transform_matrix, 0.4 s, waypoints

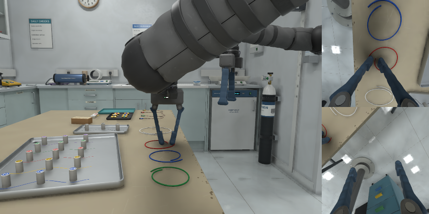R 545 -157 930, 0 0 -100, 39 -92 0, 124. L 588 96 814, 0 0 -100, 65 76 0, 16. Camera 36 561 1022, 77 -62 -14, -62 -78 0
right matrix: 0.921 0.390 0.001 0.545 0.390 -0.921 0.000 -0.157 0.001 0.000 -1.000 0.930; gripper: 0.124
left matrix: -0.761 0.649 -0.002 0.588 0.649 0.761 0.002 0.096 0.003 0.000 -1.000 0.814; gripper: 0.016

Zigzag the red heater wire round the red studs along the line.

right matrix: 0.921 0.390 0.000 0.545 0.390 -0.921 0.000 -0.157 0.000 0.000 -1.000 0.930
left matrix: -0.760 0.650 0.000 0.588 0.650 0.760 0.003 0.096 0.002 0.002 -1.000 0.808; gripper: 0.008
